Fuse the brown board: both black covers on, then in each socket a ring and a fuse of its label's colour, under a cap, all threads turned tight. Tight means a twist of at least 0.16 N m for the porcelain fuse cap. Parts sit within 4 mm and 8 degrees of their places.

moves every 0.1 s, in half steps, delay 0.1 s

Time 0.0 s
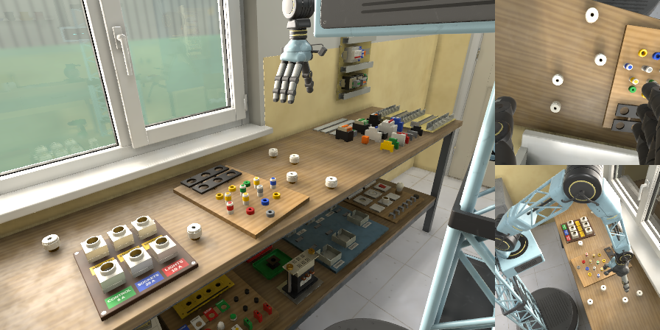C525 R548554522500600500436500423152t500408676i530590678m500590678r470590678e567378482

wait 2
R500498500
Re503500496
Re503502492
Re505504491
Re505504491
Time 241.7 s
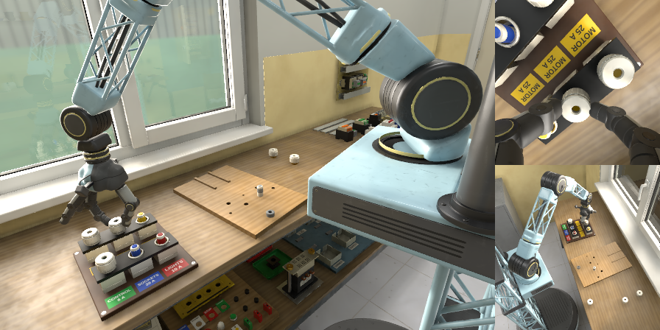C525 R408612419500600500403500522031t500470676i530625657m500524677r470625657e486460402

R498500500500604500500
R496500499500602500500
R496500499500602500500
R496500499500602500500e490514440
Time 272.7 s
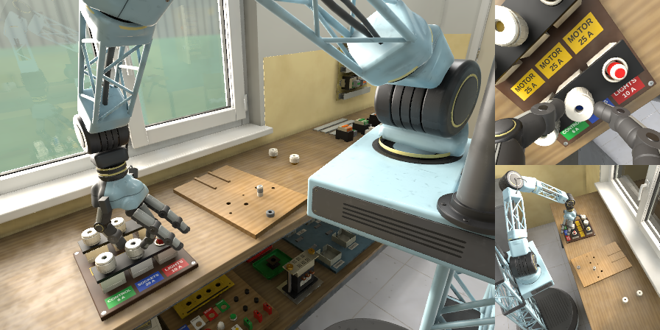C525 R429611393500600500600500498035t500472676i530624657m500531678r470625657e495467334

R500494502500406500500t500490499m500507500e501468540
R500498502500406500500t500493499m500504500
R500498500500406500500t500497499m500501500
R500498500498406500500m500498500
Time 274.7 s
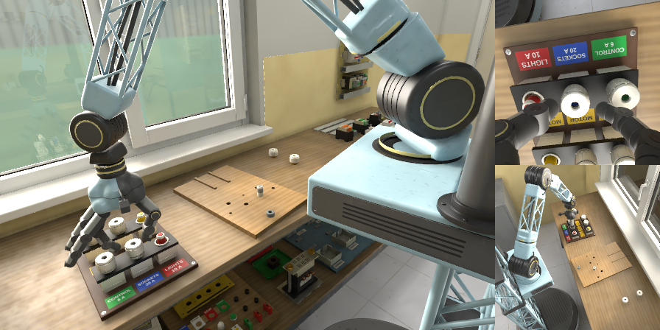C525 R428610393500600501417500444047t500464676i530624657m500534678r470625657e496447388

R500500502498394500500
R500500498498394500500e501504551
R502500500500394500500
R502500500500394502500
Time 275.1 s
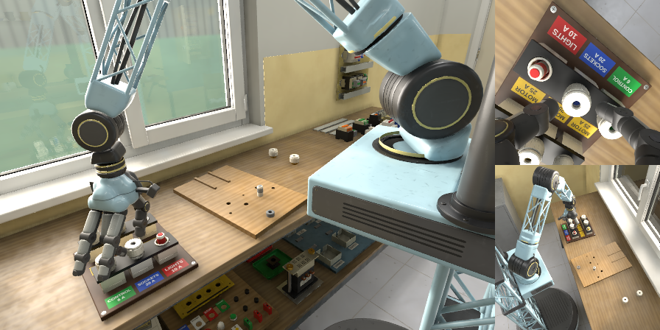C525 R428610393500600500482500402047t500464676i530624657m500534678r470625657e496447400

R502500500498394500500
R502500502498394500500
R500500500498394500500
R500504500498394502500
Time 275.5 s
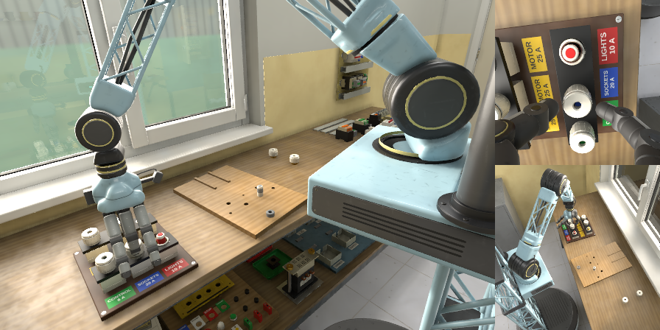C525 R429610393500600500558500419047t500464676i530624657m500534678r470625657e496449412

R500508502500396502500e497520550
R502510502500414500500e497520538
R500510498500436500500e496518530
R500508500500464500500e498512518
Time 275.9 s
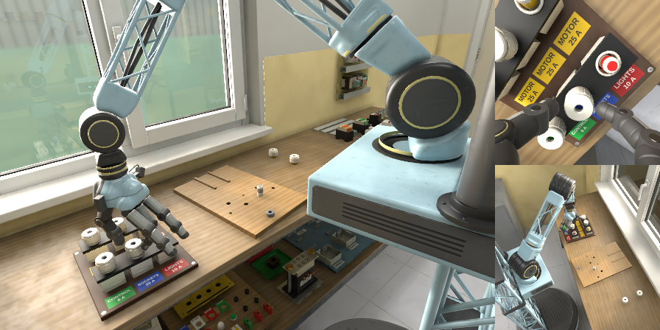C525 R429611393500600500598500479047t500464676i530624657m500534678r470625657e496453423

Re499502506
hold
hold
Rt500508500m500492500
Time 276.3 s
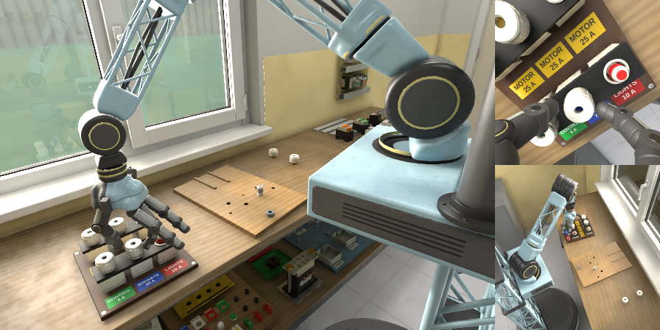C525 R428612393500600500600500495047t500464676i530624657m500534678r470625657e496455425

Rt500510500m500488498
Rm500484495
Rt500505500m500484495
Rt500504500m500484495
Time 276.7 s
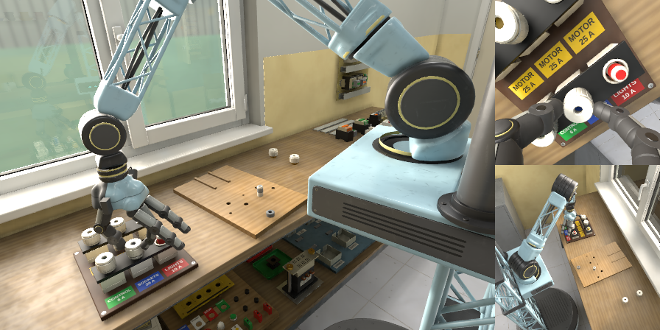C525 R429612393500600500600500495035t500471676i530624657m500529678r470625657e496455425

Rt500506500
Rt500508500
Rt500510499
Rt500511498
Rt500512496
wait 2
R502500500500528500500
R502500500500558500500
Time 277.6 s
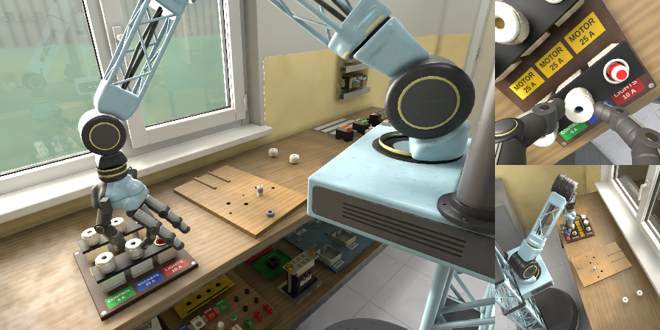C525 R428612393500600500600500495032t500473677i530624657m500529678r470625657e496455425

R500500500500582500500
R500502500500596500500
R500502498500604498500
R500500498500606498500e496486437
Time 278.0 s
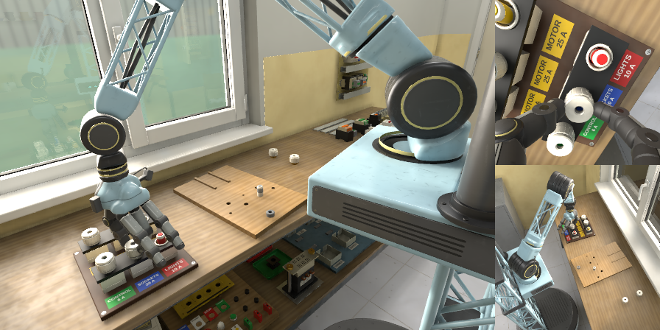C525 R429612393500600500582500443032t500473677i530624657m500529678r470625657e496452417

R501500496500608500500
R499502496502608500500
R498502498500608500500
R498502498500610500500
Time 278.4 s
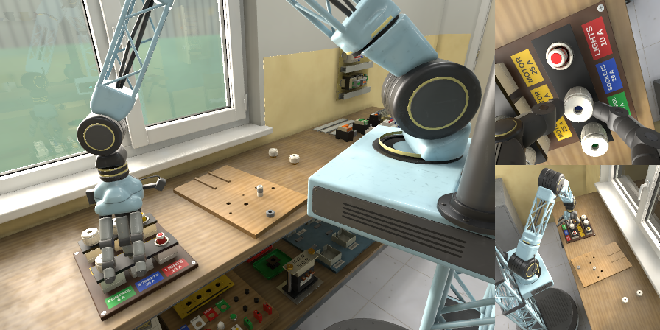C525 R429612393500600500515500401032t500473677i530624657m500528677r470625657e495449404

R496502497500610500500
R496502497500610500500
R496502497500610500500t500501499
R496502497500610500500t500503498
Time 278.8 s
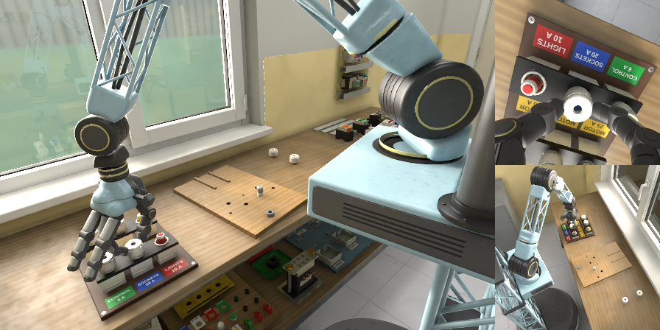C525 R429612393500600500430500428032t500472677i530624657m500527677r470625657e494448391

R496502497502610500500t500505498e497506433
R498502500502610498500t500510497m500488496
R500502500500610500500t500515496
R500502500500610500500t500519494
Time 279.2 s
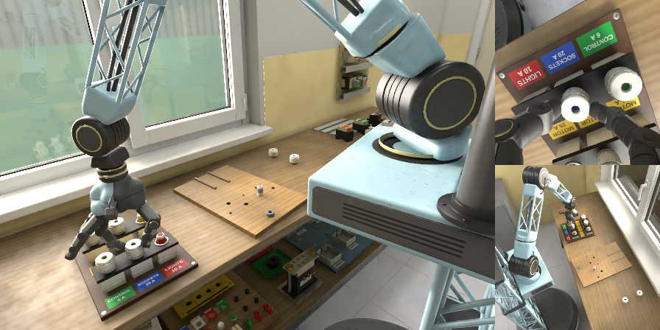C525 R428613393501600500400501502032t500468676i530624657m500524676r470625657e494450378

R500500500500608500500e498512437
R498500498502606500500
R496500499502604500500
R496500499502604500500
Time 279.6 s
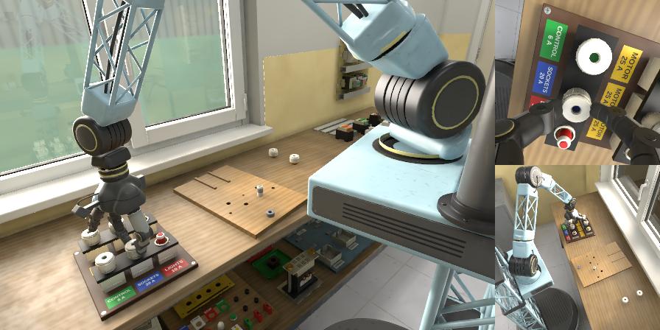C525 R429613393501600500425501567031t500470676i530624657m500525676r470625657e494451368

R496500499502604502500
R496500501502602502500
R496500501500600500500t500502500
R496500501500600500500t500504500e498528443
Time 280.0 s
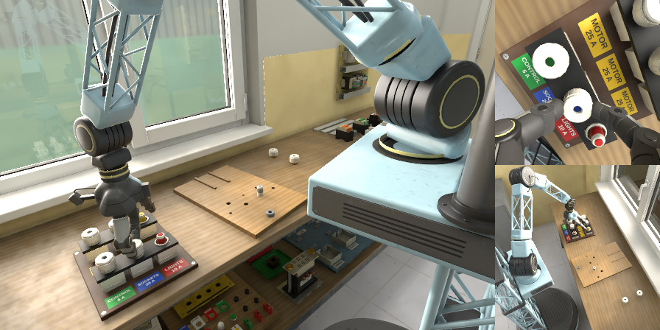C525 R429613393500600500493500600031t500472676i530624657m500526677r470625657e494455357

R496502501500600500500t500505500
R498502500502598500500t500508499
R498502500502594500500t500510499
R498502500500580500500t500512497
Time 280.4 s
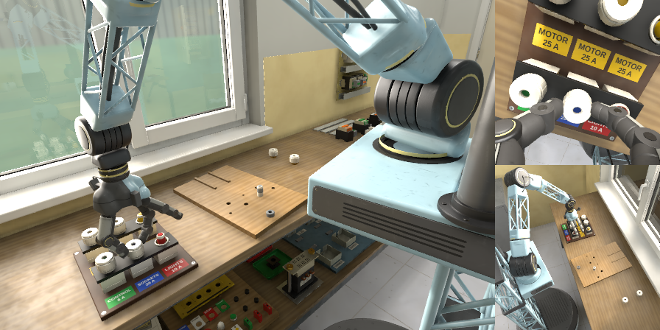C525 R429613393500600500563500578031t500471677i530624657m500526677r470625657e494460346

R498502500500560500500e500524468
R500502502500534500500
hold
hold
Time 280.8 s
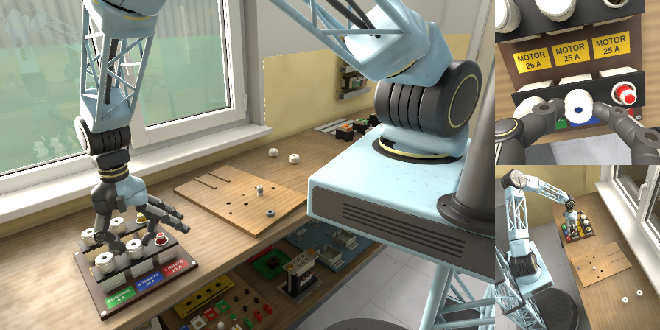C525 R429613393500600500591500542031t500473677i530624657m500527677r470625657e494464339

hold
R500504500500502500500t500505498i500499501m500497500r500499501
R500504500500504500500t500511496i500495504m500488497r500494505
Rt500516494i500493506m500480494r500493506
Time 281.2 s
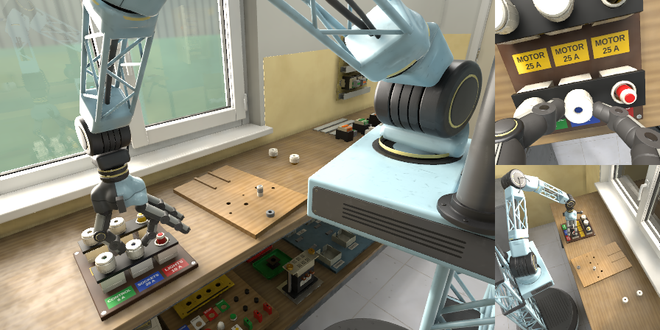C525 R429613393500600500591500541032t500473676i530624657m500528677r470624657e494465339

R502504500500504500500t500516494i500492506m500478493r500492506
R502504500500518500500i500492506r500492506
R502502500500534500500i500492506m500478493r500492506
R502502500500550500500i500492505r500492505
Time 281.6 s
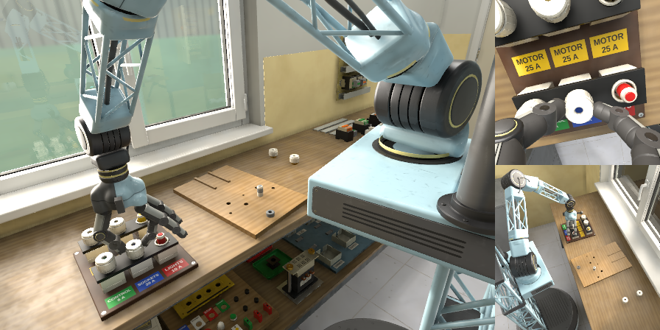C525 R429613393500600500594500533031t500474676i530615664m500528677r470615665e494466337

R502504500500560500500i500492505r500492505e500524470
R502502498500558500500i500492505r500492505
R502502498500550500500i500492505r500492505
R502504498500542500500i500492504r500492505
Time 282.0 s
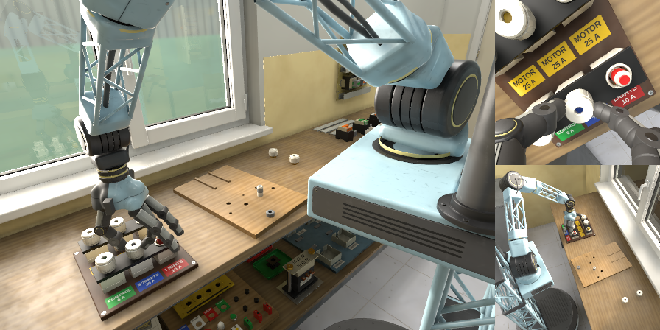C525 R429613393500600500600500499031t500474676i530607670m500528677r470607670e494469333

R502504500500536500500i500492504r500492504
R501504496498526500500i500493504
R499504494498514500500
R499504494500510502500t500515495r500497501
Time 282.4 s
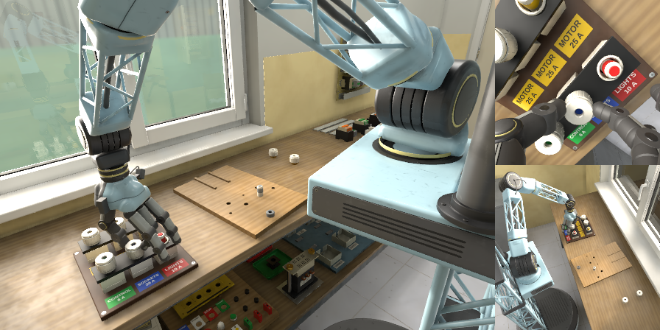C525 R429613393500600500597500475031t500474676i530598675m500529677r470597675e494471331

R499504492500508502500
R499504492500508500500
R499504492498508500500
R499504492498510502500
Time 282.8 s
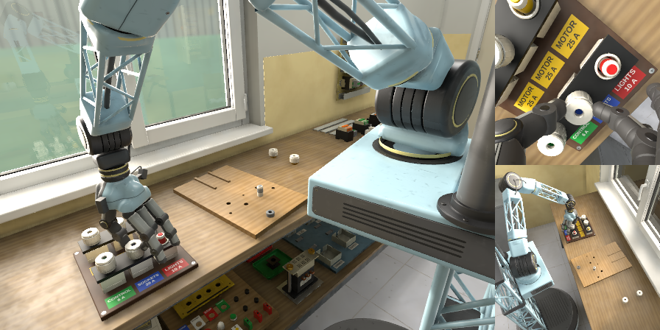C525 R429613394500600501595500470031t500474676i530595676m500529677r470594676e494472330

R499504492500512502500
hold
hold
hold
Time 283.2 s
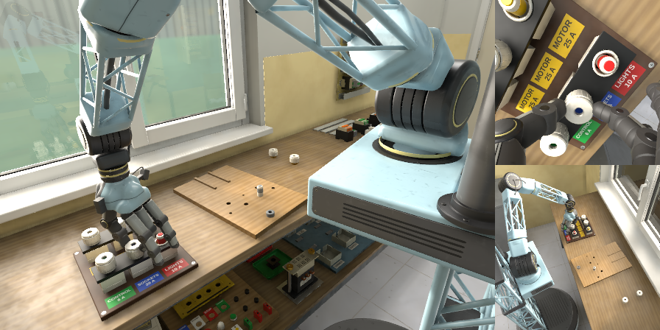C525 R429613393500600501593500464031t500474676i530595677m500529677r470594676e494472330

R500500500500500500500
hold
hold
hold
R500500500m500476492
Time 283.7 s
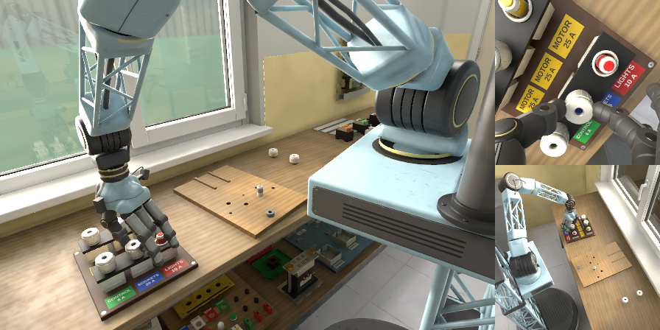C525 R429613393500600500593500464031t500474676i530595677m500529677r470594676e494472330

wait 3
R500502498500498500500t500510497m500484495
R499504494t500503499m500495499
Rt500499500m500501500
hold
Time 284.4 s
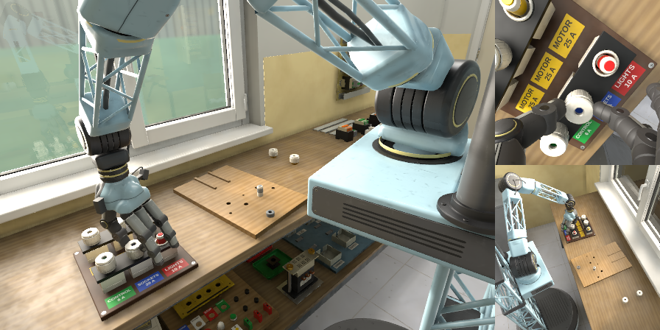C525 R429613393500600501593500464032t500474676i530595677m500529677r470594676e494472330

R501502496t500499500
R500498498t500499500m500501500
R500494500t500497500m500503500
R500492500t500492500i500511494m500506500r500511494
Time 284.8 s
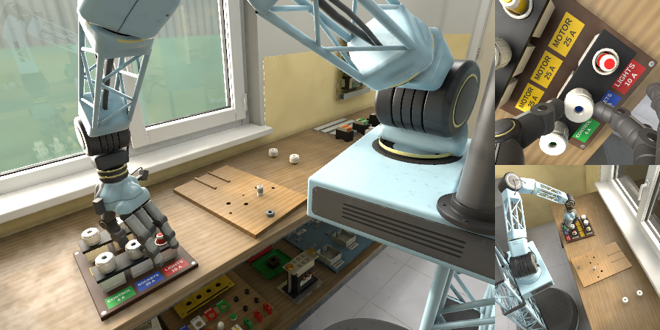C525 R429613392500600501593500464036t500471676i530595677m500531678r470594676e494472329

R502490500t500491499i500517491m500505500r500517491
R502488500t500494500i500517490m500502500r500517491
R500488500i500516489m500499500r500519488
R500490502498494500500i500512491r500514490
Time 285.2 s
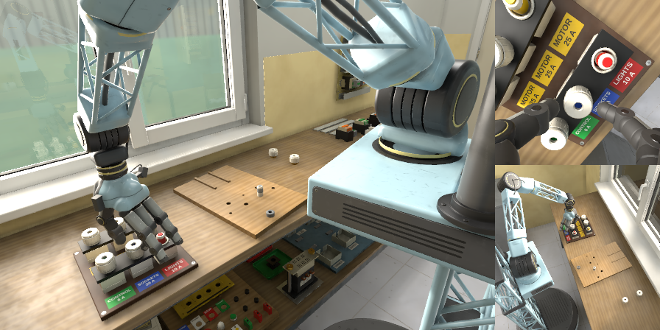C525 R429610392500600500594500465049t500464676i530611668m500536678r470611668e495471329

R500496502498474500500i500511491r500510492
R502500502500448500500i500507494r500505495
R500500500500428500500e501476526
R500498500500416500500r500503497
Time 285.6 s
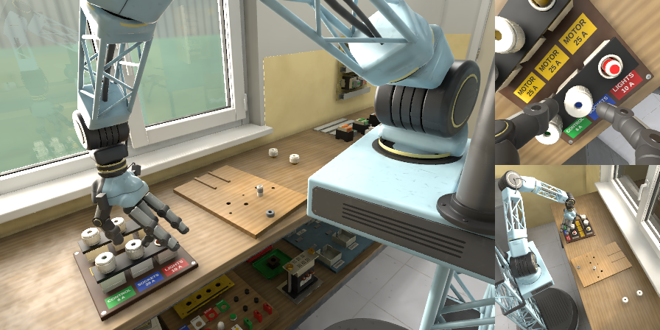C525 R429610392500600500600500491048t500463676i530623658m500535678r470622660e495468332

R500506502500412500500r500503497
R502512502500412500500r500503497e495480540
R502516500500422500500r500503497e494488533
R500516500500438500500r500503497e492490529
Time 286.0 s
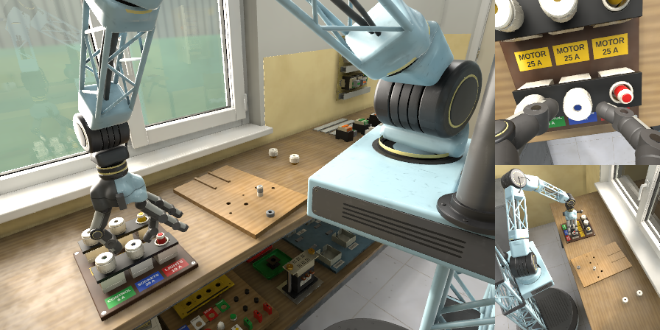C525 R429611393500600500585500552048t500463676i530624657m500534678r470620662e495463340

R500510500500464500500r500503497e493494519
R500504500e497498508
R500502498500498500500r500506494e500502500
Rr500507494e500502500
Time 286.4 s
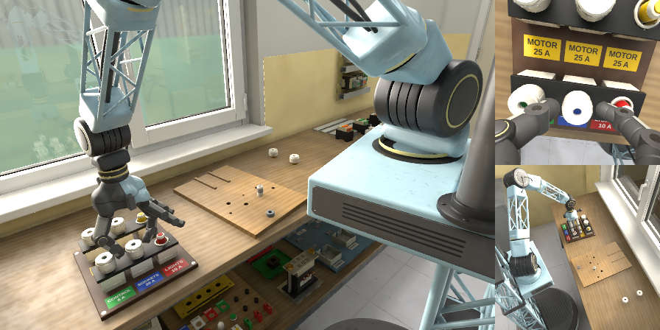C525 R429613393500600500571500570046t500465676i530624657m500534678r470618663e494461345

R500500500
Rt500498500r500503497
Rt500500501r500503497
R500500500500502500500t500504500m500496500
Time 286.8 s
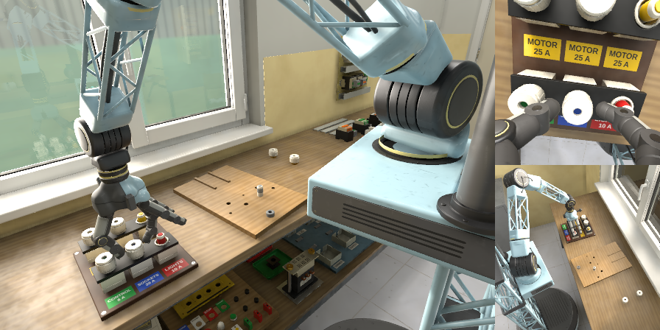C525 R429613393500600500571500570046t500465676i530624657m500534678r470622660e494461345

hold
R500500500500502500500t500505500m500496500
Rt500505500m500496500
Rt500505500m500496500
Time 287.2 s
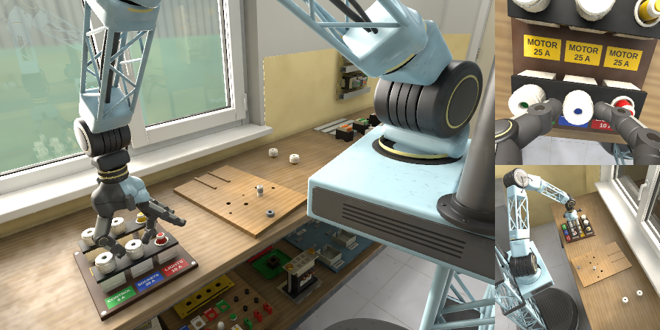C525 R429613393500600500572500569037t500470676i530624657m500530678r470621660e494461345

Rt500499500m500500501
R502500502500510500500t500504499i500499501m500494499r500502498
R502500500500524500500t500510497i500493506m500485496r500499501
R502500500500532500500t500516495m500478492r500495504
R500500500500532500500t500514496i500492506m500481494r500492506e498514482
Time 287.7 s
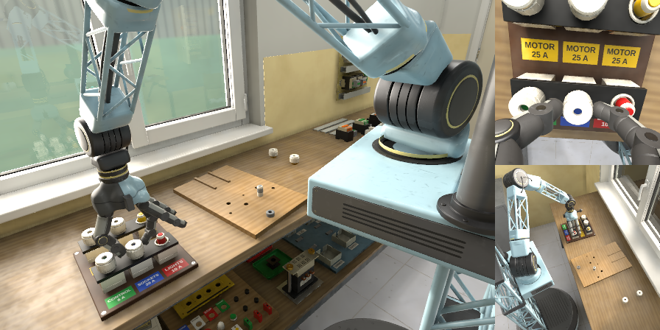C525 R429613393500600500577500563036t500470676i530623659m500529678r470620661e494462344

R502500498500532500500t500513496i500492506r500491506
R503500496500534500500t500513496i500492506m500480493r500492506
R503500494498534500500i500492505r500492505
R501502494498532500500t500512496i500492505r500492505
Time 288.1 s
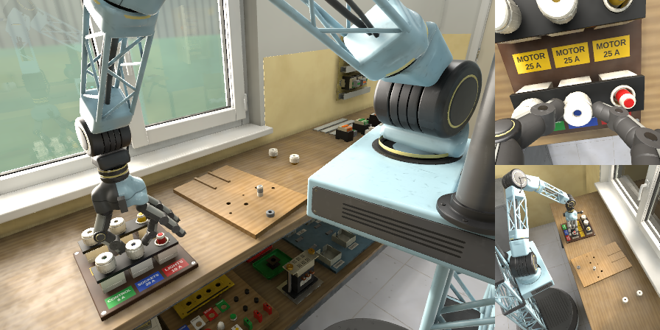C525 R429613393500600500590500543032t500472675i530613666m500528678r470611668e494464340

R501502496500526500500i500492505r500496503
R501500496500518500500i500492505r500495503
R500502498500512500500i500492504r500497502
R500502500500512500500i500495502r500502499
